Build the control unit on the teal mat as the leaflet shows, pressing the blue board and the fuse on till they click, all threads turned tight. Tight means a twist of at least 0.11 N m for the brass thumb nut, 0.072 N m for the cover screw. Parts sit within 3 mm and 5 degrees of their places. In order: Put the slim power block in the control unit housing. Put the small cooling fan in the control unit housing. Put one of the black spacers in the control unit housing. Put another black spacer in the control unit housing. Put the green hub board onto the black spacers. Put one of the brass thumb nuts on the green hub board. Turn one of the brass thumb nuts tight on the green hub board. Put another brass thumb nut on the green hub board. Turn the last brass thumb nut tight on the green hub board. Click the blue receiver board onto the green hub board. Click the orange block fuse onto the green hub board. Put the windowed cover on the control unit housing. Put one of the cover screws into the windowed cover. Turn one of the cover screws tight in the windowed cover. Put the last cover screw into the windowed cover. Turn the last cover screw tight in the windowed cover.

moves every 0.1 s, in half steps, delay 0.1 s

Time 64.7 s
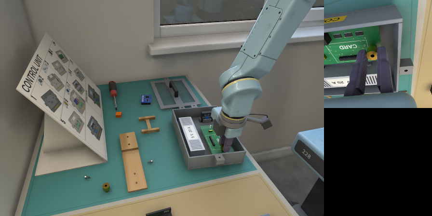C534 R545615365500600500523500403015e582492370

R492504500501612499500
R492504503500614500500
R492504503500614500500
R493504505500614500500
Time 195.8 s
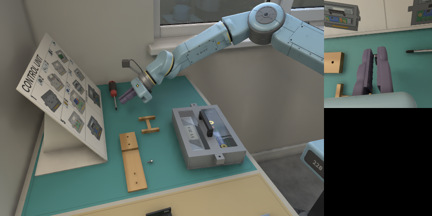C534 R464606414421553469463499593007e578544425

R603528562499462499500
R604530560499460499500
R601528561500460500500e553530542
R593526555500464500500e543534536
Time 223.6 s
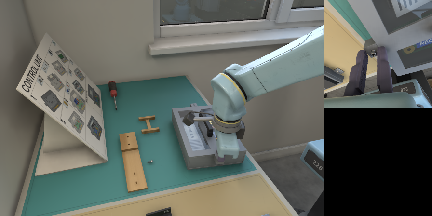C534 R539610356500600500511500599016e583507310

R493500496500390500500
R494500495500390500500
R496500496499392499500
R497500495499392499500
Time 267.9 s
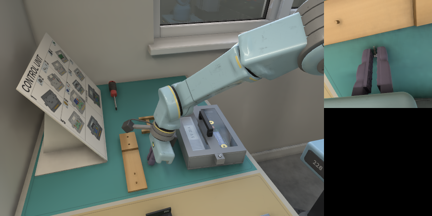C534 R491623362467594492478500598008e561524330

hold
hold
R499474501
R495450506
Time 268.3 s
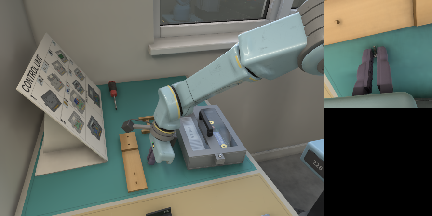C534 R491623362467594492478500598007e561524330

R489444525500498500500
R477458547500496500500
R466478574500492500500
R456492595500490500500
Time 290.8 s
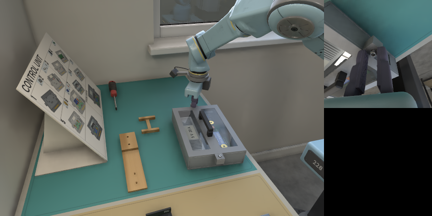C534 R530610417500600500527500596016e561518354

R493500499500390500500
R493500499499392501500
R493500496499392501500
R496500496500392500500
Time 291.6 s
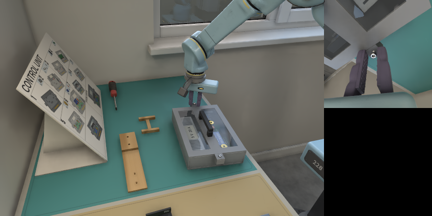C534 R528610416500600500402500520016e570507370

R502498494500390500500
R504500493500390500500
R504500493500392500500
R504500496500392500500
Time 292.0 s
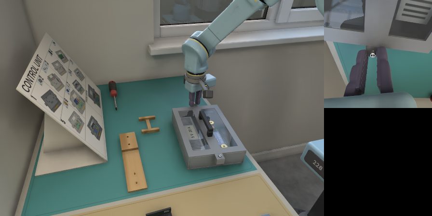C534 R528610415500600500419500442016e575504378

R505500497500392500500
R507500498500394500500
R507500498499392501500
R506500500499390501500
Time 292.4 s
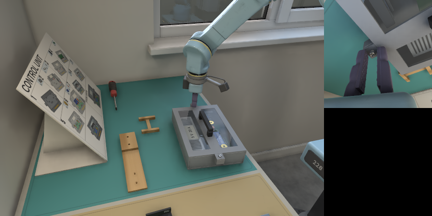C534 R529610414500600500487500401016e580502386

R507500501500392500500
R507500501500392500500
R507500504500390500500
R505500507499392501500
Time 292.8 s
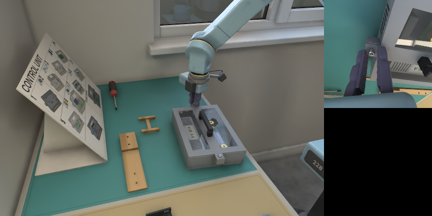C534 R530610414500600500556500417016e584502394

R502500507499390501500
R502500507499390501500
R502498507501390501500
R499500507501398501497
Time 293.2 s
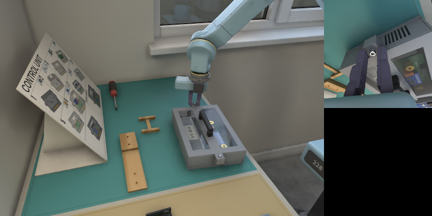C534 R531610415500600500599500485016e589503403

R496500504500436500500
R494500500499480499484
hold
hold
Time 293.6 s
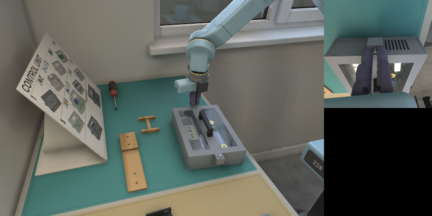C534 R531610416500600500594500533008e591505407

R499500499
hold
hold
R500500497499508501500
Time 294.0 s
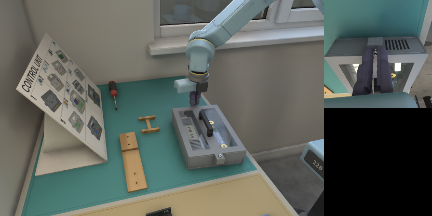C534 R530610416500600500594500533007e590505407

R500500497500546500500
R500502494500588500500
R500502494500610500500
R498502493500616500500
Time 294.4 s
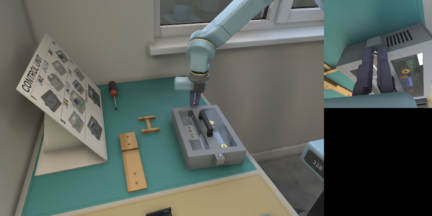C534 R531610416500600500600500499007e589504404

R497502495501618499500
R497502495500618497500
R496502496499620499500
R496502496500616500500
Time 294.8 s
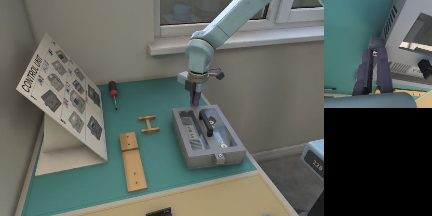C534 R530610415500600500554500416007e585502395

R496502496500618500500
R496502499499616499500
R496502499500616497500
R496502499500618497500
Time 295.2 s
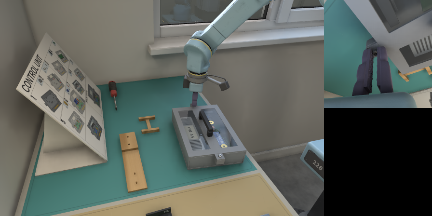C534 R529610415500600500470500405007e580502387

R497502500500618500500
R497502500500618500500e478508467
R499502501499620499500
R499502501499618499500
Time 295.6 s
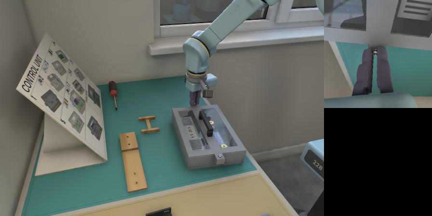C534 R529610416500600500407500464007e576503378

R500502503499616499500
R501502501499616499500
R501504501500618500500
R501504501501618499500
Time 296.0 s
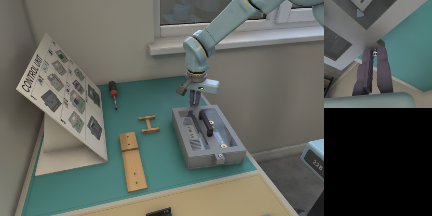C534 R529610416500600500413500549007e570506370

R504504501499616499500
R504504501500616500500
R504504498500618500500
R504504498500618500500
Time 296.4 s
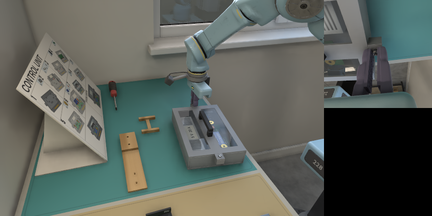C534 R529610417500600500483500598007e565512361

R504504498500618500500
R504504498501612499500
R503504497500572500500
R501504499500528500500
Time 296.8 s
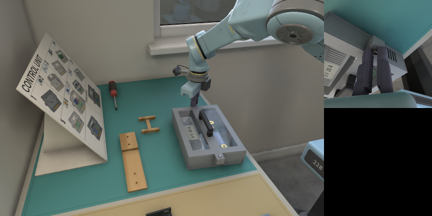C534 R530610417500600500561500579007e560520351

hold
hold
R503504500499498499510
R504504504499492499508
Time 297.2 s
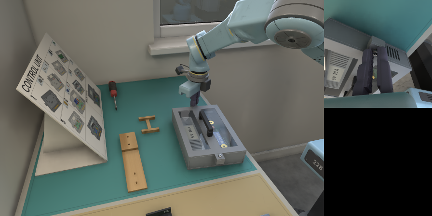C534 R530610417499600500566500575008e559521350

R502502504500454500500
R498500506500412500500
R495500503500392500500
R493500502500390500500
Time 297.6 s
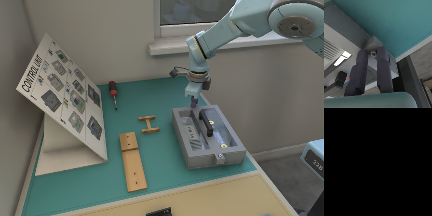C534 R530610417500600500527500596016e561518354

R493500499500390500500
R493500499500390500500
R493500496497392500500
R494500495497394500500
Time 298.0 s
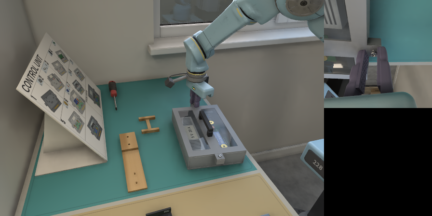C534 R529610417500600500448500585016e566511362

R496500496500390500500
R497500495500390500500
R498500493500392500500
R498498493499392501500
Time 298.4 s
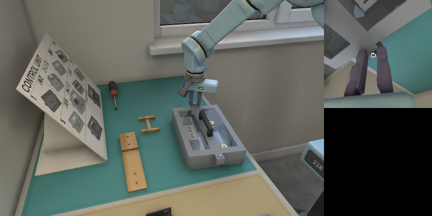C534 R528610416500600500402500520016e570507371

R501500493499392501500
R502500494500392500500
R504500493500392500500
R505500494500392500500
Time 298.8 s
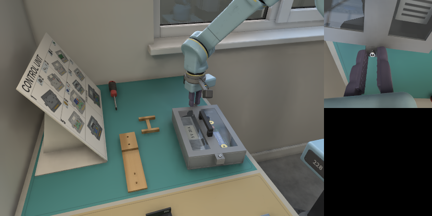C534 R528610415500600500419500442016e575504379

R507500495500390500500
R507498498499390501500
R506498500499392501500
R507500501500392503500
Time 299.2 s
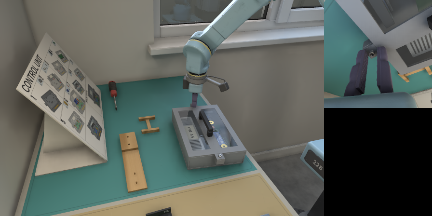C534 R529610414500600500488500401016e580502386

R507502501501394501500
R507500504500392500500
R504500504500392500500
R504500504499392501500
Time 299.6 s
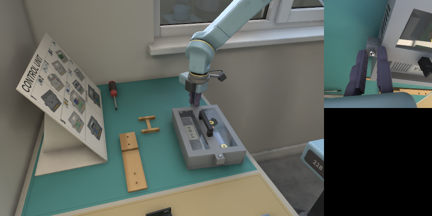C534 R530610414500600500556500417016e584502394

R503500505499392501500
R503500508500390500500
R502498507500392500500
R499500504499400501497
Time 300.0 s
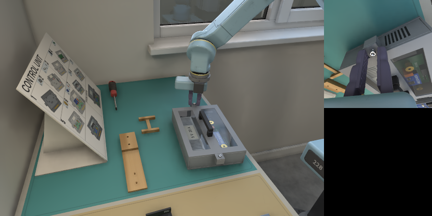C534 R531610416500600500600500496016e589503403

R496500504499438501500
R494500500500478500487
hold
hold
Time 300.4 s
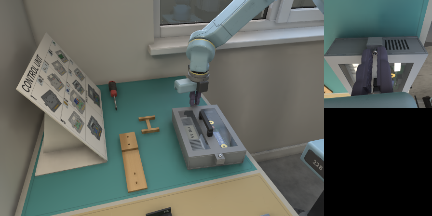C534 R531610416500600500594500534008e591505407

hold
hold
hold
R499500499500508500500
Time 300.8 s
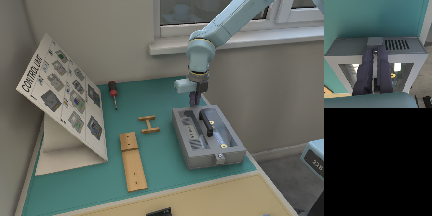C534 R530610416500600500594500533007e590505407

R500502497500548500500
R500502494500590500500
R500502494500610500500
R500502494500614500500
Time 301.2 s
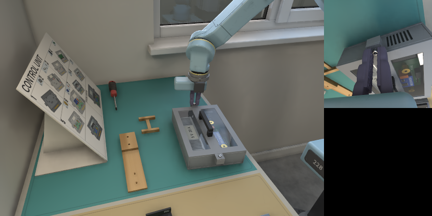C534 R530610416500600500599500489007e589504404

R497502495500618497500
R497502495500618497500
R496502496500618500500
R497502497500620500500
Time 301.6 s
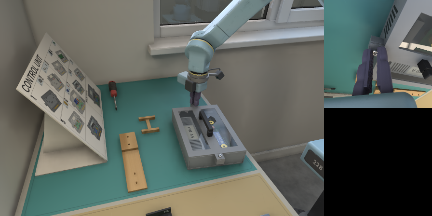C534 R530610415500600500555500416007e585502396

R497502497499620499500
R497502497500618497500
R496502499500618497500e480506466
R497502500499618499500
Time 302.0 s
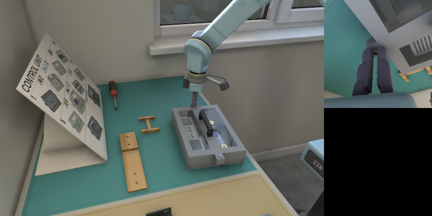C534 R529610415500600500469500405007e580502387

R497502500499616499500
R497502500500618497500
R499502501499618499500
R499504501500618500500
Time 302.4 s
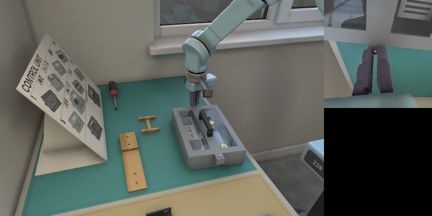C534 R529610416500600500407500464007e576503379

R501504501500618500500
R501504501499616499500
R501504501499616499500
R503504500500620497500
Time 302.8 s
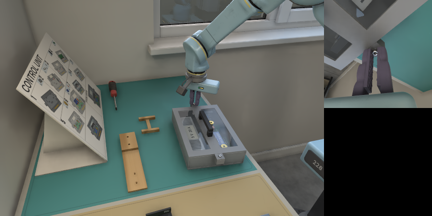C534 R529610416500600500413500549007e571506370

R503504500501618499500
R503504500500618500500
R504504498500616500500
R504504498500618500500
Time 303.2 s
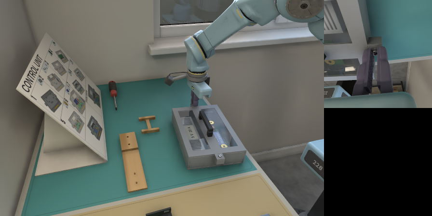C534 R529610417500600500483500598007e565512361

R504504498500618500500
R503504497500612500500
R503504497501572499500
R501504499501526499500
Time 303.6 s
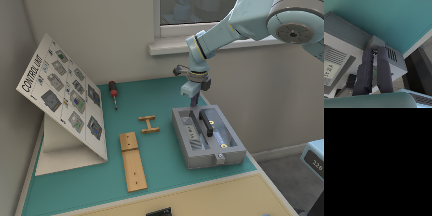C534 R530610417500600500561500579007e560519352

hold
R500504500500500500500
R500504500500500500510
R501504501500498500508
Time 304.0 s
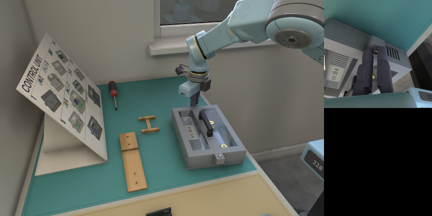C534 R530610416500600500566500575008e559521350

R503502503500492500500
R502500504500458500500
R498500506500416500500
R495500503500394500500
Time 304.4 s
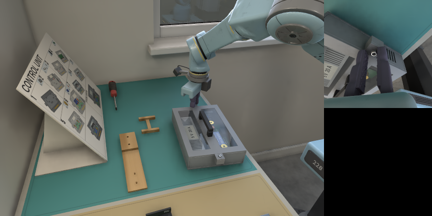C534 R530610417500600500556500583016e560520352

R493500502499392499500
R493500499499390499500
R493500499499390501500
R493500496499392501500
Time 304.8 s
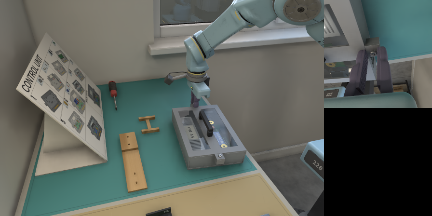C534 R529610418500600500478500597016e564513360

R496500496500392500500
R495500493500392500500
R495500493500390500500
R497500495500392500500
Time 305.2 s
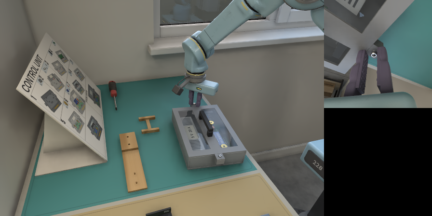C534 R528610416500600500409500541016e569508369

R498498493500392500500
R501498493499392499500
R504500493500392500500
R504500496499392501500
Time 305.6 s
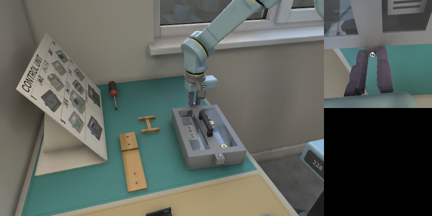C534 R528610415500600500408500462016e574505376

R505500494499390501500
R505500497500392500500
R507500495500390500500
R507500498500392500500
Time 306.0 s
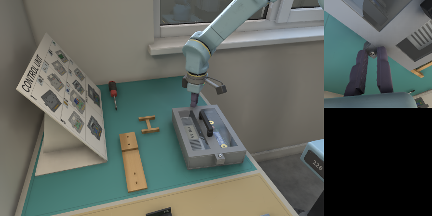C534 R529610414500600500465500406016e579503384

R507500501499390501500
R507500501499390501500
R507500504500392500500
R504500504501392501500
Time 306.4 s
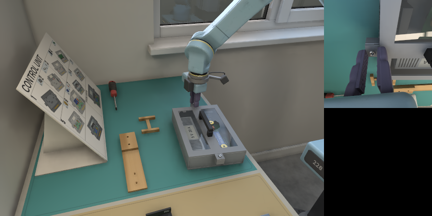C534 R530610414500600500537500407016e583502392

R504500504499392501500
R505500507499392501500
R502500507499392501500
R500498506500392500500
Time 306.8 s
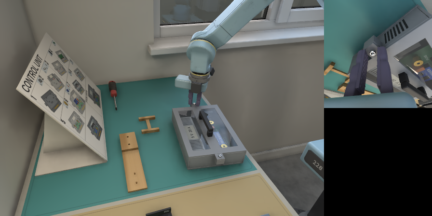C534 R531610415500600500596500473016e588503401

R499498507501398501497
R496500504499432501500
R494502500500474500486
R496500499500496500500
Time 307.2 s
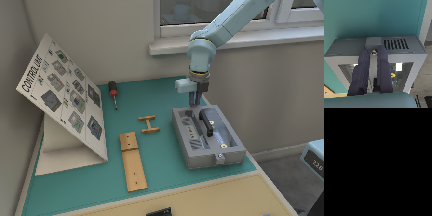C534 R531610416500600500595500532013e591505407

hold
hold
hold
hold
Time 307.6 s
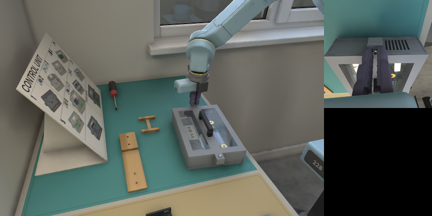C534 R530610416500600500594500534008e591505407

R500500497500506500500
R500500497500544500500
R500502494499586499500
R500502494499610499500
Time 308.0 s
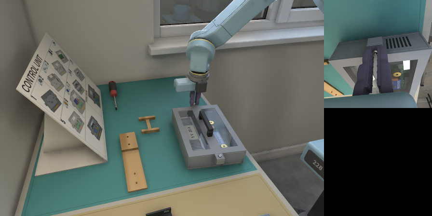C534 R530610416500600500599500511007e590505406

R500502494500616500500
R498502493501618499500
R497502495500618497500
R497502495500618497500
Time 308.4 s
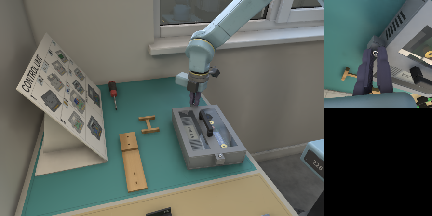C534 R530610415500600500573500432007e586503398

R496502496500618500500
R496502496500618500500
R497502497500618497500e480502466
R496502499500618497500
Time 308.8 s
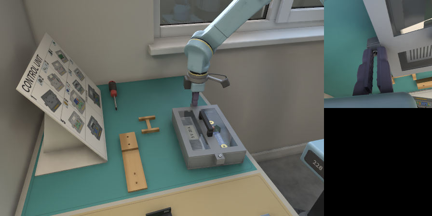C534 R529610415499600500494500400007e582502389

R496502499499618499500
R497502500500618500500
R497504500499618499500
R499504501499620499500
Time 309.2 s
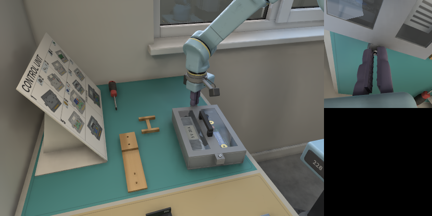C534 R529610415500600500419500441007e577503382

R499504501500620497500
R500504503500618497500
R500504503500618500500
R501504501500618500500
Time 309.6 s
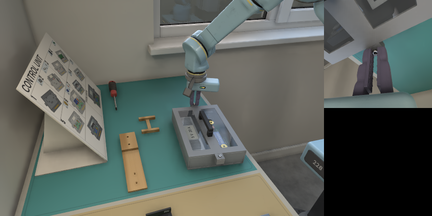C534 R529610416500600500404500527007e572505373

R501504501500618500500
R504504501500620500500
R504504501500618500500
R506504500500618497500
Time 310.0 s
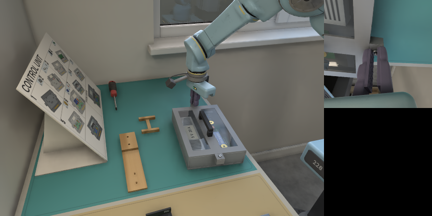C534 R529610417500600500460500591007e567510363

R504504498500618497500
R504504498501618499500
R504504498500616500500
R504504498500578500500
